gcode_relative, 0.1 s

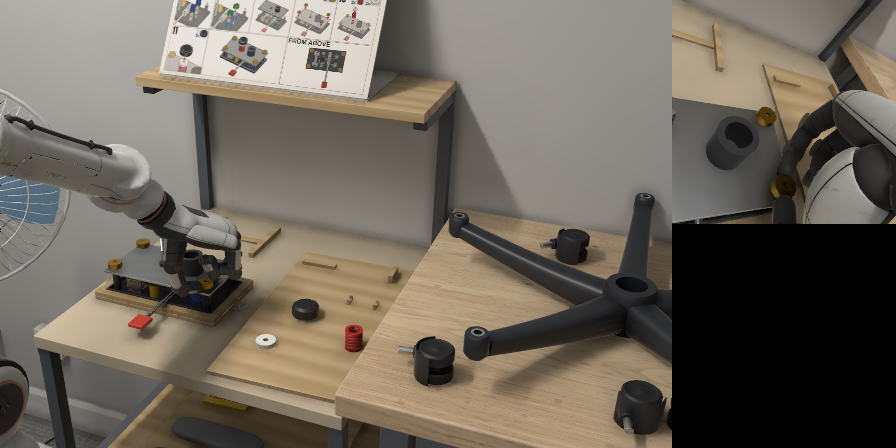R 522 -53 56, 4 -1 -100, 86 -52 4, 8, tips 20 45 155, 29 85 157, 9 63 103, -14 59 91, -31 57 82. Base. Camera -494 -786 785, 81 39 -44, 43 -90 1

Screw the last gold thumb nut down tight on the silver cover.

G91 G1 X0.0 Y0.0 Z0.0 A0.0 B0.0 C0.0 S0.0
M100 (thumb) 1.6 0.2 0.0
